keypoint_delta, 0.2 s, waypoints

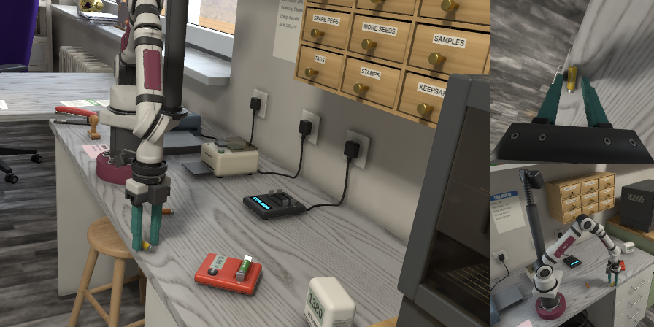R -148 501 888, 0 100 0, 69 0 73, 32. Camera 517, 4 33 94, 99 -11 0

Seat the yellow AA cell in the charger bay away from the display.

R500500500522500524478500477
